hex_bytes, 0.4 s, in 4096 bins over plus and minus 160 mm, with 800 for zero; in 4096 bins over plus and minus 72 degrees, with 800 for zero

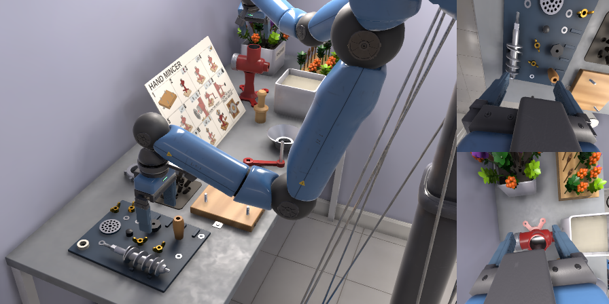R 107 651 1759, 14 90 41, 94 0 -34, 78. L -151 769 897, 0 100 0, 43 0 90, 94. Base. Camera 901, 1 55 83, 100 -1 0

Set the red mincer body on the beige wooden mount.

6B68368FC7F78038042B9800800800800800800000800800800
